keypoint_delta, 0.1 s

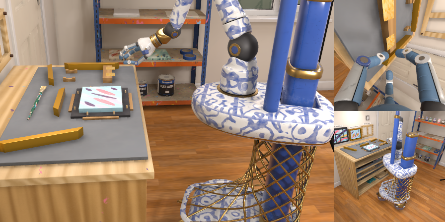R -168 515 1586, -83 56 1, -49 -72 50, 39, tips 0 -10 147, 20 12 147, -42 24 147. Base. Camera 1391, 2 43 90, 100 -3 0

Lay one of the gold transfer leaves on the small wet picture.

R500500500496494504504506496t500500500i500500500m513492500 B500500500
